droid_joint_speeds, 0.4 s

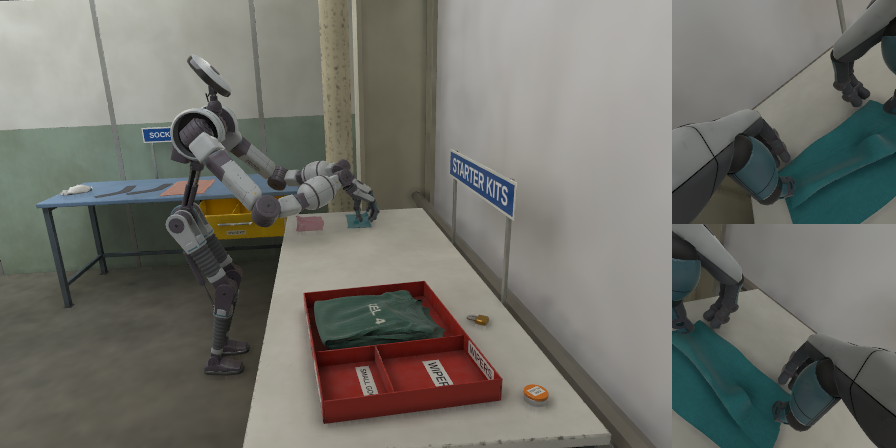R joints 58 22 -42 88 23 -71 31, 820 -75 843, 1 0 -100, 99 15 1, 29, tips 22 34 152, 30 83 154, 6 84 154. L joints 56 24 -38 88 24 -71 28, 825 120 843, 1 0 -100, -99 13 -1, 25, tips 22 -35 153, 30 -80 155, 6 -81 155. Torso joints 509. Base. Camera 641 -2422 1539, 1 96 -29, 100 -2 -4

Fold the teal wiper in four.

[0.03, -0.02, 0.00, -0.06, 0.02, 0.02, -0.04, 0.71, -0.001, 0.001, 0.000, 0.000, 0.001, -0.001, 0.000, 0.002, -0.001, 0.04, -0.03, -0.01, -0.07, 0.02, 0.02, -0.04, 0.79, 0.000, 0.005, 0.002, 0.000, -0.008, 0.003, 0.000, -0.003, 0.002, 0.000, 0.000, 0.000, 0.000]
